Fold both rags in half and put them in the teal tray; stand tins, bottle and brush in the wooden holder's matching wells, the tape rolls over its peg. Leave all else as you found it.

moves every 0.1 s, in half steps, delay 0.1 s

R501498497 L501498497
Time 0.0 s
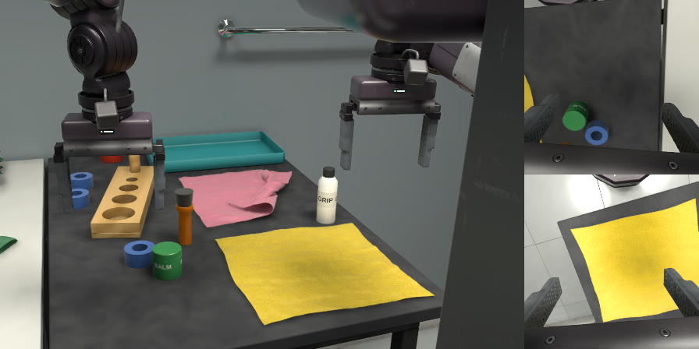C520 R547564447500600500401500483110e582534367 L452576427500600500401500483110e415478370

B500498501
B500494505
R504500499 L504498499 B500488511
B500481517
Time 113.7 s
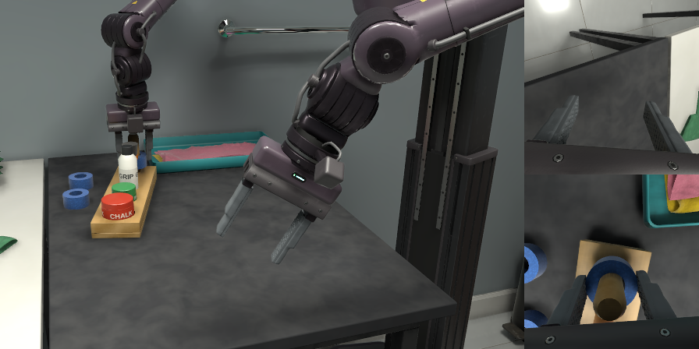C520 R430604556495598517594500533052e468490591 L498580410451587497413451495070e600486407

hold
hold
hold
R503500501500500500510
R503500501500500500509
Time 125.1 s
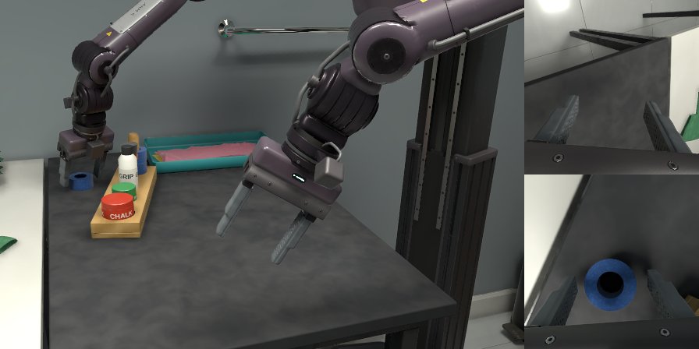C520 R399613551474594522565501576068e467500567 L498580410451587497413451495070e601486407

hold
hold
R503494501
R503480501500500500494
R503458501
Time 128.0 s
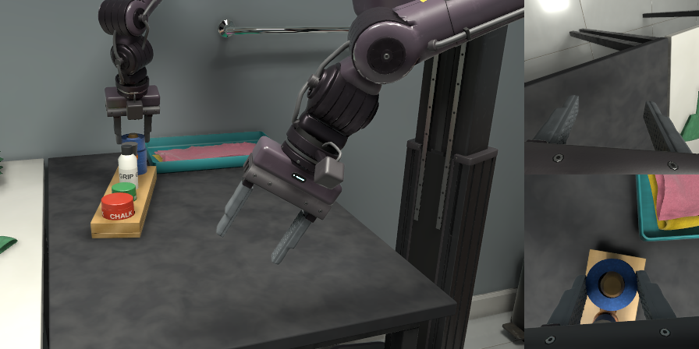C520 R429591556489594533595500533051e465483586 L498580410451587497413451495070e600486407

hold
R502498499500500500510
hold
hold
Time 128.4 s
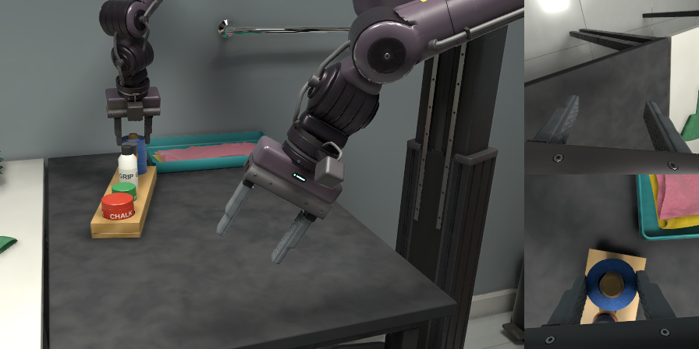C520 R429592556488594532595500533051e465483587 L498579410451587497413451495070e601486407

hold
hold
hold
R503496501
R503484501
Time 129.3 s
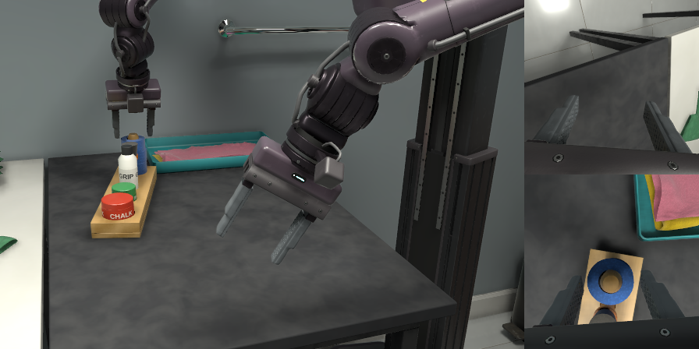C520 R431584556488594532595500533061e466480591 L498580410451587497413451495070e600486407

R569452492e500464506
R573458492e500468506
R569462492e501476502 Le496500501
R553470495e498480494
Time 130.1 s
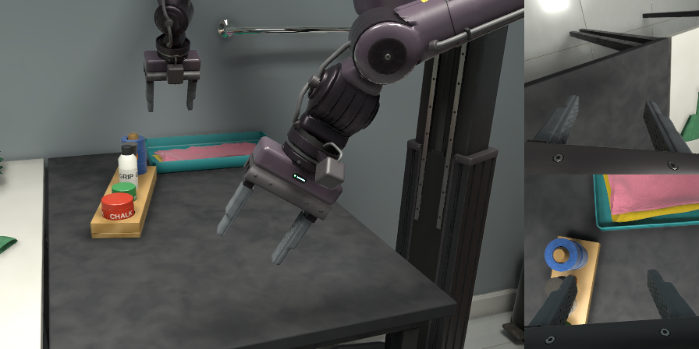C520 R451571553488594532594500533075e467471594 L498580409451587497413451495070e600486407

hold
R503498501
hold
hold
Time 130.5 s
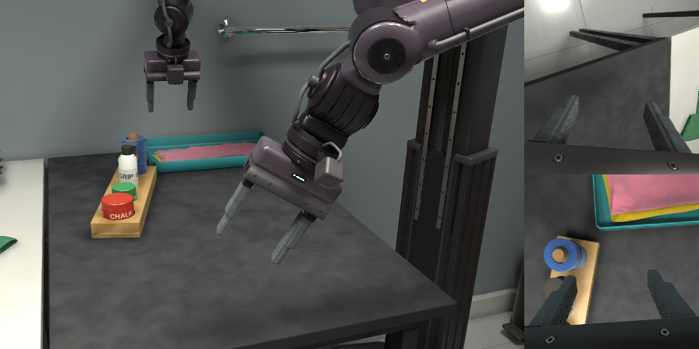C520 R451571553489594532595500533075e468471594 L498580410451587497413451495070e600486407

hold
hold
hold
hold
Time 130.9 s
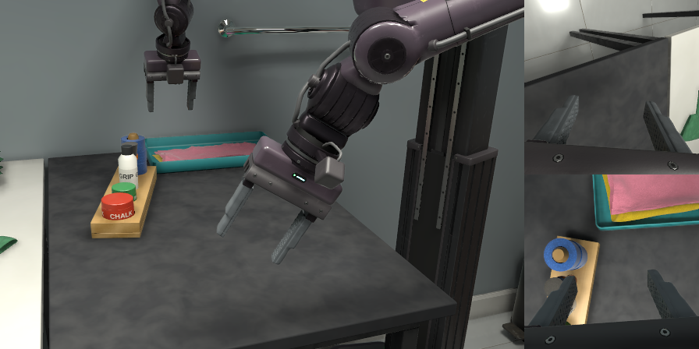C520 R451571553489594532595500533075e468471594 L498580409451587497413451495070e600486407

hold
hold
hold
hold
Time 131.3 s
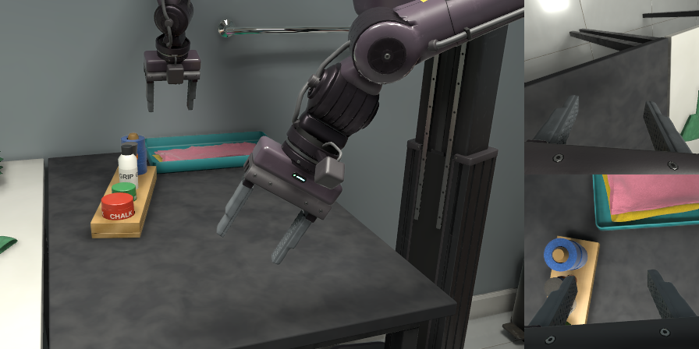C520 R451571553489594532595500533075e468471594 L498580409451587497413451495070e600486407

done
